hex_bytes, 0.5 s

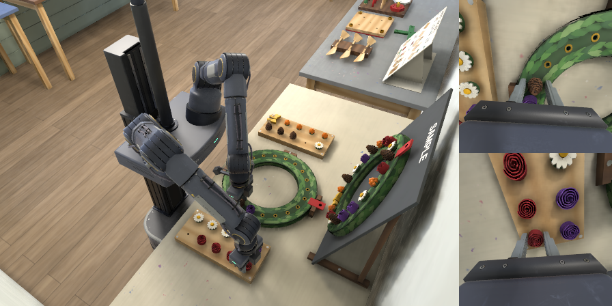R 1 1061 498, 0 100 0, 65 0 76, 32. L -13 1065 745, 0 100 1, 53 -1 85, 40. Base. Camera 1105, -4 73 68, 100 5 0

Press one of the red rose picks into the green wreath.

8248C5509800800800D0280382A63080080080096D800800800
